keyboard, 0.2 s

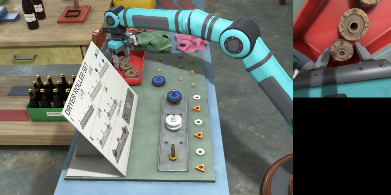R -173 852 1418, 0 100 0, -56 0 -83, 72. Camera 882, -4 60 80, 100 7 0

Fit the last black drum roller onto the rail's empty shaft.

> d1 r15
